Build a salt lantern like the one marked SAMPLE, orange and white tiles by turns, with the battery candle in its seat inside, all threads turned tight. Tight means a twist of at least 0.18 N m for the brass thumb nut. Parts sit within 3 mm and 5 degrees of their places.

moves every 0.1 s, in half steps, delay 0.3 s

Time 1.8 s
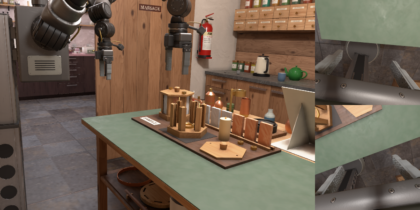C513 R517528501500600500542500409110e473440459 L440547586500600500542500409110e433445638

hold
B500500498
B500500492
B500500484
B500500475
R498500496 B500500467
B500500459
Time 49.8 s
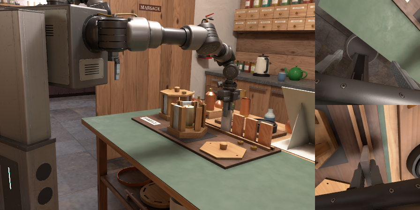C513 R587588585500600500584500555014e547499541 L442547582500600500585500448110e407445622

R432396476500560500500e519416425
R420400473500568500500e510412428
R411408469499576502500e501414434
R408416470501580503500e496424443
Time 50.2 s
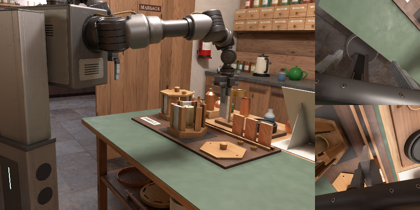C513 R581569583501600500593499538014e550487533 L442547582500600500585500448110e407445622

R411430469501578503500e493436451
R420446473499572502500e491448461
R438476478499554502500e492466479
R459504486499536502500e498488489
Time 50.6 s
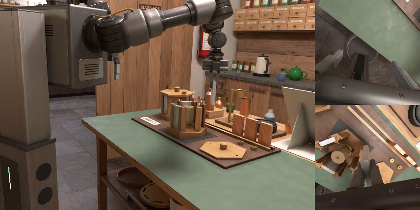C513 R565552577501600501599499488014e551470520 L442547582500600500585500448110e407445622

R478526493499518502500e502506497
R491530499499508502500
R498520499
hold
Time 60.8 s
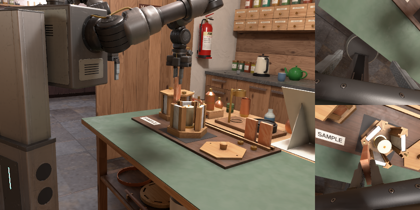C513 R526552587500600500589500454014e544463532 L442547582500600500585500448110e407445622

R498516499
R500514500
R500514500
R500516500
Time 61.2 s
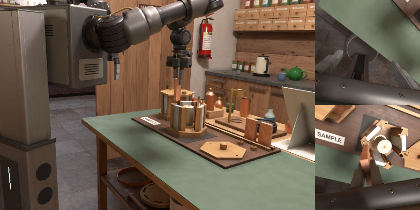C513 R526553587500600500589500454014e545464532 L442547582500600500585500448110e407445622

R498524499
R498534499
R500554500e502528515
R500572500e504540519
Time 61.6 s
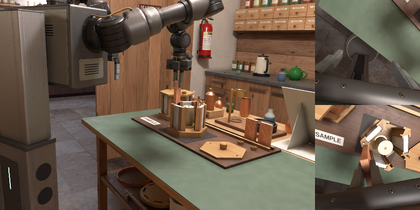C513 R526556587500600500589500454014e545466532 L442547582500600500585500448110e407445622

R500582500e503546521
R500582500
R498568499
R498552499
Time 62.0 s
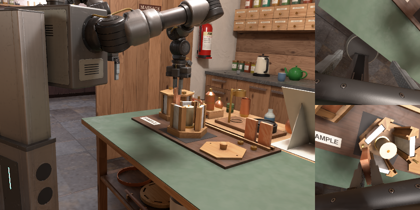C513 R526566587500600500589500454014e546472535 L442547582500600500585500448110e407445622

R498534499
R500522500
hold
hold
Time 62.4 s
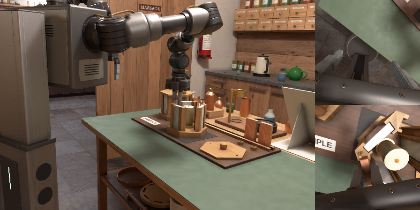C513 R526580587500600500589500454014e547481538 L442547582500600500585500448110e407445622

hold
hold
R500502500498500499516
hold
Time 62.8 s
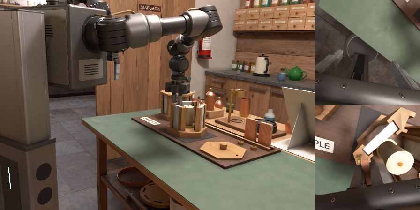C513 R526583587500600500589500454014e547483538 L442547582500600500585500448110e407445622

hold
hold
hold
hold
R500482500
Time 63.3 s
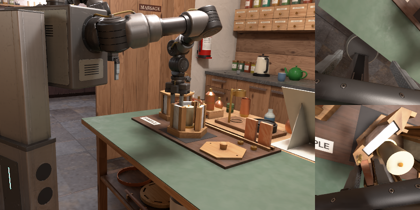C513 R526583587500600499589500454030e547483539 L442547582500600500585500448110e407445622

R500460500
R500432500
R504418498500498500500e498444477
R526420488500490500500e504448464
R555434476500480500500e510458450
R591456461500466500500e518472434
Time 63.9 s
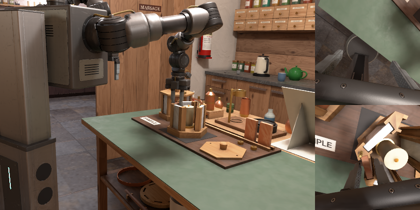C513 R526577587500600500589500454030e547479537 L442547582500600500585500448110e407445622

R620470448500456500500e521482426
R633484442500452500500e520492427
R636494442500450500500e520510439
R635502444498448499500e519522448
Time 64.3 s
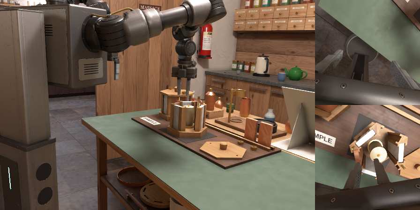C513 R535563583500600500594500466030e549470528 L442547582500600500585500448110e407445622

R635510444498450499500e515526465
R638518443499450497500e513530475
R638522443501450498500e511534490
R635530444499450497500e509544508
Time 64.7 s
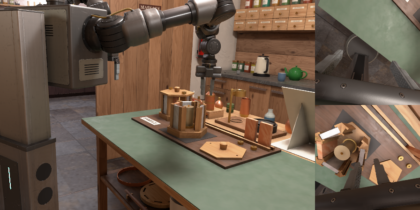C513 R562561572499600500600501499030e553471515 L442547582500600500585500448110e407445622

R629536446499452497500e506554528
R613546453499458497500e502562546
R592550463499466497500e496566554
R556548479499478497500e498556541
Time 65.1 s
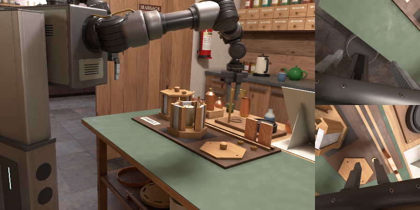C513 R588565561499600500595501532030e555477513 L442547582500600500585500448110e407445622

R524540492
R506524499
hold
hold
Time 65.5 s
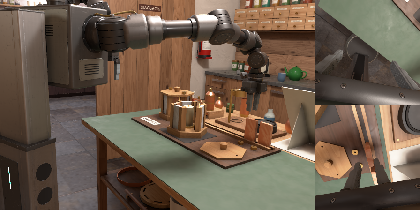C513 R607574553500600500585500553030e555489522 L442547582500600500585500448110e407445622

hold
hold
hold
R500518500500498500500
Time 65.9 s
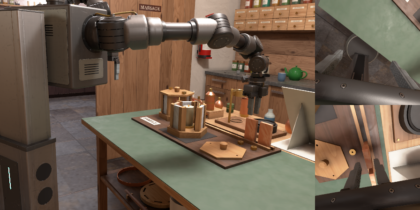C513 R607577553500600500584500554030e555492522 L442547582500600500585500447110e407445622

R497536501
R497554501e499544509
R502558501
R500550500
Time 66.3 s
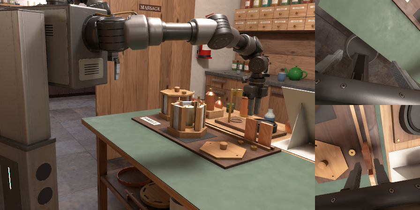C513 R608578553500600500584500554030e555492523 L442547582500600500585500448110e407445622

R500536500500500500470
R498520499
R500512500
hold
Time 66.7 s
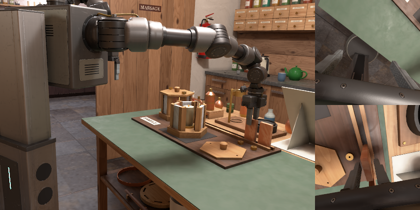C513 R607590554500600500584500555030e554501525 L442547582500600500585500448110e407445622

hold
hold
hold
hold
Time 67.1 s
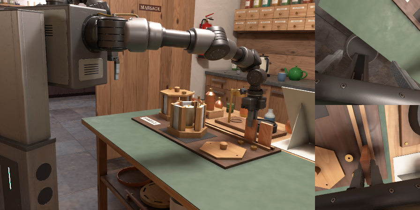C513 R607591553500600500584500554014e554503526 L442547582500600500585500448110e407445622

R500488500
R500468500
R499438502
R490412505
R467398519
R441396536
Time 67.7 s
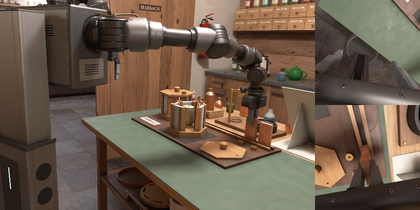C513 R608588553500600500584500554014e554501525 L442547582500600500585500448110e407445622

R420406551
R408414560e494430480
R399424566e487428494
R393432567e482430510
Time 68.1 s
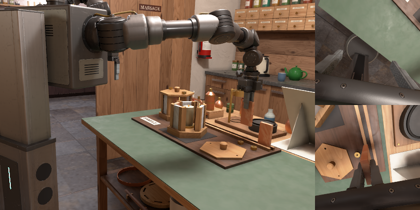C513 R600569558501600500584499555014e555488519 L442547582500600500585500448110e407445622

R388440569e479440522
R387446570e475446532
R388456571e473454539
R392468569e470458547
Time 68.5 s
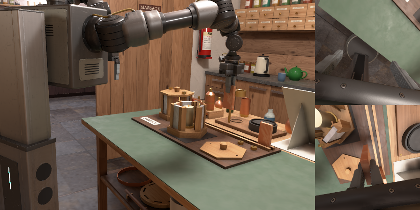C513 R581555570501600500584499555014e554475517 L442547582500600500585500448110e407445622

R409488558e474470545
R429506545e483490539
R458522525e494508525
R482528510e500512512
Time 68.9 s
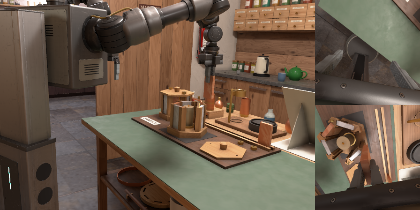C513 R560547584501600500584499555014e548465524 L442547582500600500585500448110e407445622

R496520502
hold
hold
hold
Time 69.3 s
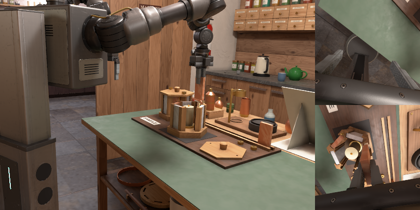C513 R553552588500600500584500555014e546465529 L442547582500600500585500448110e407445622

hold
R500506500
R501512498
R501516498
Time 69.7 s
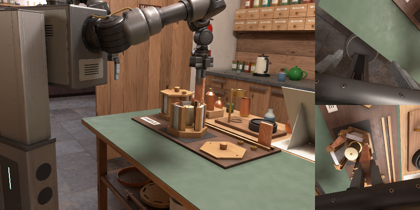C513 R553552588500600500584500555014e546465529 L442547582500600500585500448110e407445622

R498514499
R497512501
R497514501
R500524500
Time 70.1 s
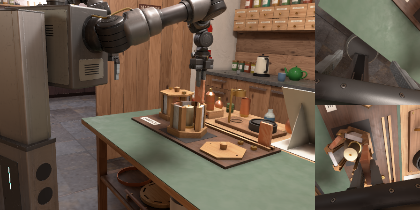C513 R553554588500600500584500555014e547467530 L442547582500600500585500448110e407445622

R500536500
R500556500
R500570500
R498582499
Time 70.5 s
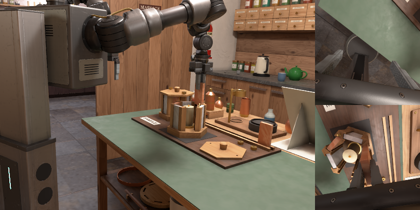C513 R553559588500600500584500555014e547469530 L442547582500600500585500448110e407445622

R498580499
R498570499e508552505
R500554500e507546504
R500534500e504528500
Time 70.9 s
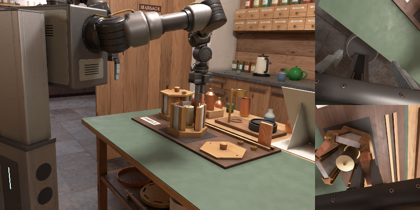C513 R553573588500600500584500554014e549477532 L442547582500600500585500448110e407445622

R500520500
R497508501
hold
hold
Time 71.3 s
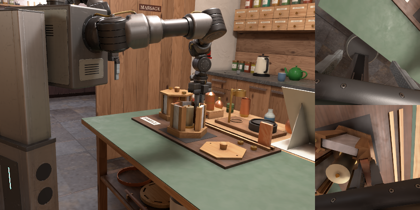C513 R553583588500600500584500555014e550486533 L442547582500600500585500448110e407445622

R500500500
hold
R500502500500500500516
hold
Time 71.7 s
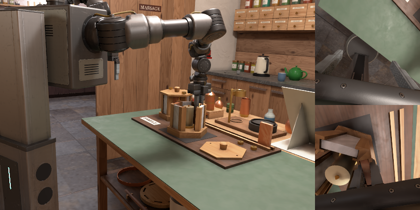C513 R553583588500600500584500554014e550486534 L442547582500600500585500448110e407445622

hold
hold
hold
hold
hold
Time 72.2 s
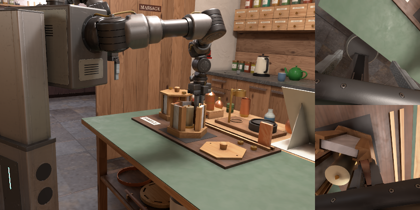C513 R553583588500600500584500554014e550486534 L442547582500600500585500448110e407445622

hold
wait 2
R500482500
R500464500
R500436500
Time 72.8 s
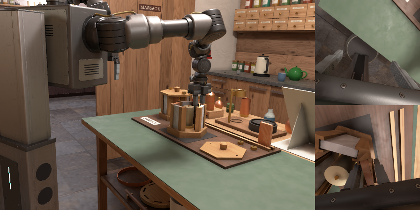C513 R553584588500600500584500554030e550486534 L442547582500600500585500448110e407445622

R502420497
R516418486
R536432469
R568452446e512472448
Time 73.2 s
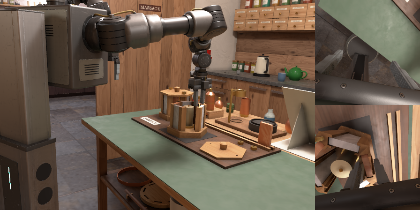C513 R553575588500600500584500555030e550483532 L442547582500600500585500448110e407445622

R594468427e515480439
R606482415e516492437
R611492411e514500440
R611502411e512508451
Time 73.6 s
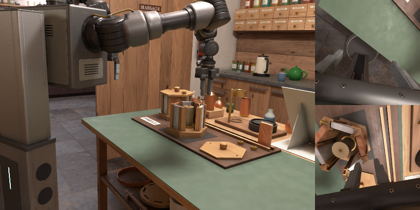C513 R559564583500600500584500555030e551475525 L442547582500600500585500448110e407445622

R611508411e511514464
R609516413e508516477
R611522414e508532491
R608530415e508546510
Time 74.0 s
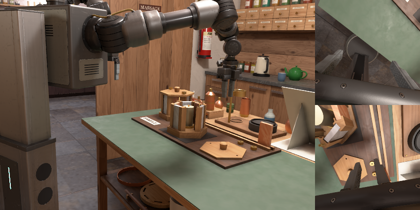C513 R583562564500600500584500554030e554475514 L442547582500600500585500448110e407445622

R606538415
R590548429
R570552445e495586561
R543546470e494572546
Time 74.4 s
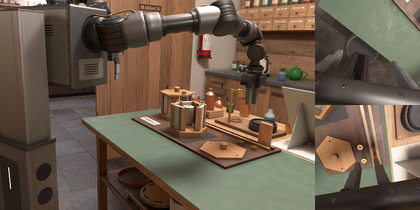C513 R605566547499600500584500554030e556481512 L442547582500600500585500448110e407445622

R519536488
R506520499
R500508500
hold
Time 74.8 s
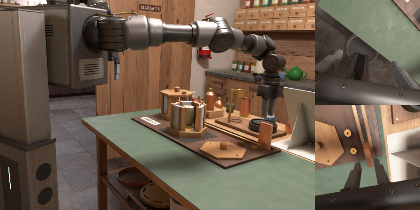C513 R617576538500600500584500555030e555495521 L442547582500600500585500448110e407445622

hold
hold
hold
R499518502
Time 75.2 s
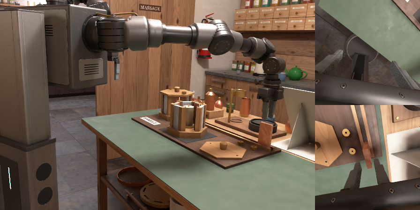C513 R617577538500600500584500554030e555497522 L442547582500600500585500447110e407445622

R499536502
R499554502
R502556501
R500550500
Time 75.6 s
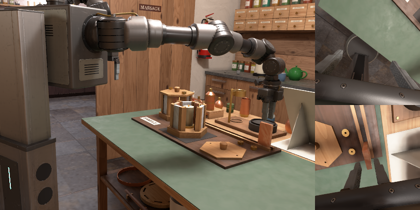C513 R617579538500600500584500554030e555498522 L442547582500600500585500448110e407445622

R500536500500500500470
R500520500
R500510500
hold
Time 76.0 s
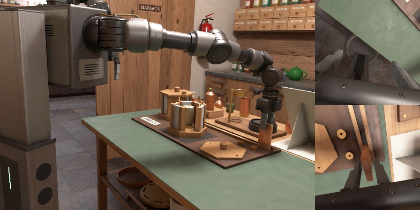C513 R617589538500600500584500554030e554506523 L442547582500600500585500448110e407445622

hold
hold
hold
R500484500
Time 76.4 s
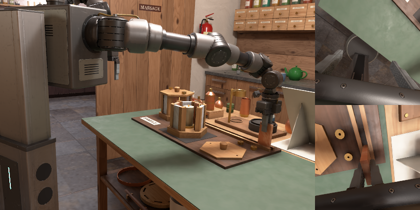C513 R617591538500600500584500554014e554508524 L442547582500600500585500448110e407445622

R497462501
R494432501500498500500
R483412504500494500500
R456406513500484500500
R429404526502474501500
R403408533502462501500
